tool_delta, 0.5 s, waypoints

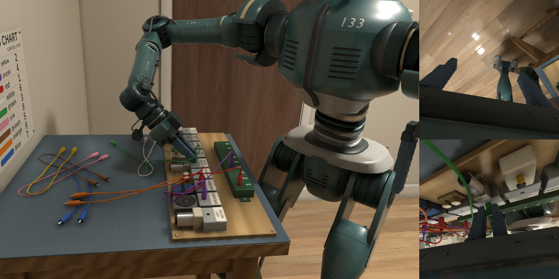R -27 388 844, 71 70 -8, 10 1 99, 11. L 309 217 372, 0 100 0, -72 0 69, 110. Base. Camera 444, 2 37 93, 100 -5 0

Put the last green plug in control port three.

R500500493500500500506 L500500500 B500500500
